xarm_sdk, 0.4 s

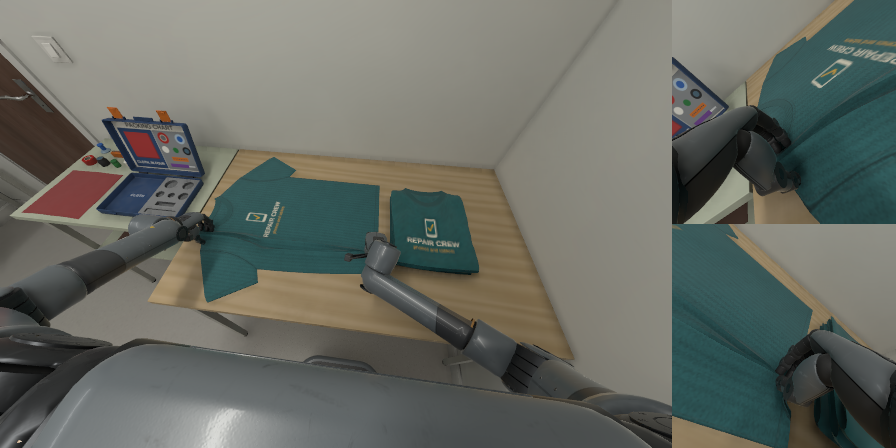R 510 -63 817, 3 0 -100, 100 -1 3, 0, tips 18 44 119, 25 60 124, 6 60 124, -13 56 121. L 517 546 817, 3 0 -100, -100 0 -3, 38, tips 17 -15 124, 26 -70 125, 6 -70 124, -14 -67 121. Base. Head 7 54. Camera 120 8 1520, 58 7 -81, 12 -99 0
right.set_servo_cartesian([510.2, -62.5, 817.1, 178.5, -0.2, 89.4])
right.set_gripper_position(0)
right.move_thumb(18.3, 44.4, 119.4)
right.move_index(24.7, 59.7, 124.0)
right.move_middle(5.6, 60.4, 124.2)
right.move_ring(-13.4, 56.2, 121.3)
left.set_servo_cartesian([517.4, 546.2, 817.3, -178.5, -0.2, -90.2])
left.set_gripper_position(339)
left.move_thumb(16.6, -14.9, 123.5)
left.move_index(25.6, -69.6, 124.9)
left.move_middle(5.6, -69.9, 124.4)
left.move_ring(-14.4, -67.2, 121.0)
base.move(0.0, 0.0, 0.0)
head.move(7.0, 54.4)

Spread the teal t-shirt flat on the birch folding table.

right.set_servo_cartesian([510.0, -62.5, 812.8, 179.0, -0.2, 89.4])
right.move_thumb(20.3, 64.5, 110.4)
right.move_index(23.7, 42.5, 117.2)
right.move_middle(5.6, 49.9, 120.2)
right.move_ring(-13.3, 53.4, 121.4)
left.set_servo_cartesian([516.8, 546.9, 812.4, -178.6, -0.2, -90.2])
left.set_gripper_position(190)
left.move_thumb(16.5, -23.2, 123.9)
left.move_index(24.3, -60.1, 124.5)
left.move_middle(5.6, -61.9, 124.5)
left.move_ring(-14.1, -59.2, 121.0)
